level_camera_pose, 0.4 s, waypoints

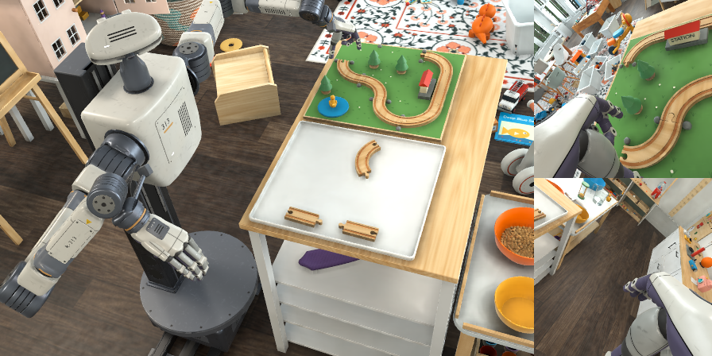R -315 996 723, 0 100 0, 93 0 -38, 96, tips 15 -12 123, 21 106 124, 4 106 125, -13 107 122, -28 104 102. L 121 1158 1662, 0 100 1, -93 0 -37, 62, tips 15 5 125, 18 -99 126, 5 -46 93, -10 -40 66, -21 -39 59. Base. Camera 2069, -9 72 68, 99 13 0
R421749431500600500593500462096t500500500i500500500m500500500r500500500l500500500 L530790665500600501407500463062t500500500i500500500m500500500r500500500l500500500 B500500500

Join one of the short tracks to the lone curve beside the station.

L530790665500600501407500463071t501507499i497493498m501503482
